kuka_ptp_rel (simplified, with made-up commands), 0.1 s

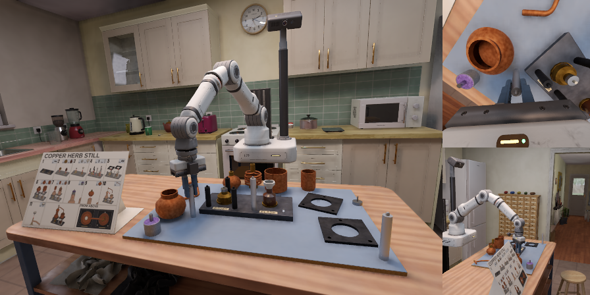R joints 12 53 74 0 53 -63, 706 -134 102, 0 0 -100, -78 63 0, 18. Torso joints 583. Base. Camera 1360 196 402, -93 -30 -20, -29 95 -7

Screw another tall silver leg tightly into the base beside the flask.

PTP_REL {A1 0.00, A2 -0.96, A3 -0.08, A4 0.00, A5 1.01, A6 0.00}
GRIP(8.6)
